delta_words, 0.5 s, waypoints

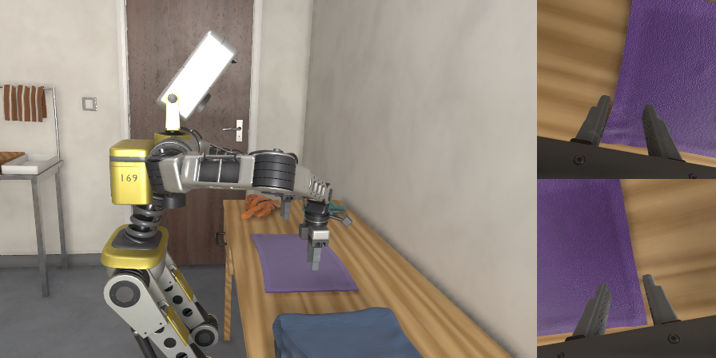R 152 504 1067, 0 100 3, 15 3 -99, 40. L 88 504 1469, 1 100 -3, 16 -3 -99, 40. Base. Camera 1363, 1 24 97, 100 -5 0

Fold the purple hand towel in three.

R right 10 down 63 away 1 tipaway 5 cw 1 tipleft 1 L right 3 down 63 near 1 tipnear 5 ccw 1 tipright 1 B500500500
